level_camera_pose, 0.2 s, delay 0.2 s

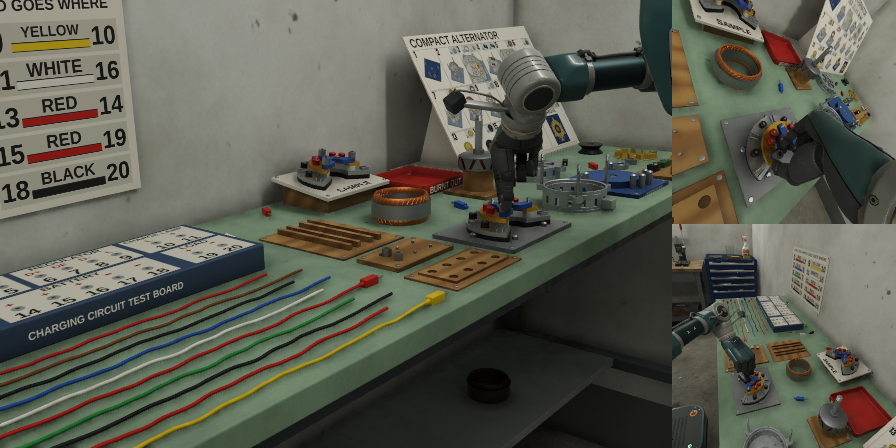R 255 311 1233, 0 100 -1, 5 0 100, 11, tips 15 28 124, 15 66 126, 7 44 74, -10 40 66, -22 40 59. Base. Camera 368, -1 27 96, 100 4 0
R564578558500600499505500600011t500500500i500500500m500500500r500500500l500500500 B500500500

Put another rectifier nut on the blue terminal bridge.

R559571555500600499490501600011m500500501
